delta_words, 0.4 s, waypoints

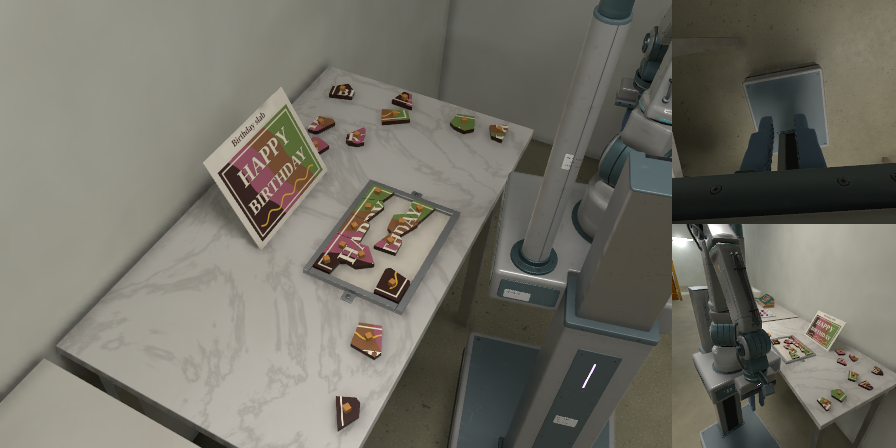R 669 979 1203, 0 100 0, 93 0 -36, 19. Base. Camera 1124, 0 73 68, 100 0 0

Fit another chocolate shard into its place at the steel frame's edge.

R right 0 ccw 1 B528503616
